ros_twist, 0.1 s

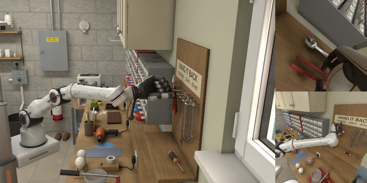R 346 -868 278, 47 -88 7, 88 47 1, 18, tips 24 39 154, 25 93 156, 9 64 89, -14 61 80, -31 60 72. Camera -761 -1529 651, 75 61 -28, 64 -77 2

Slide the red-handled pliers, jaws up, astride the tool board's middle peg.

twist: {linear: {x: 0.001, y: -0.001, z: -0.025}, angular: {x: 0.02, y: 0.04, z: 0.00}}
gripper: {position: 0.003}
thumb: {thumb_x: 0.000, thumb_y: 0.000, thumb_z: 0.000}
index: {index_x: -0.006, index_y: 0.001, index_z: 0.010}
middle: {middle_x: 0.000, middle_y: 0.000, middle_z: 0.000}
ring: {ring_x: 0.000, ring_y: 0.000, ring_z: 0.000}
little: {little_x: 0.000, little_y: 0.000, little_z: 0.000}
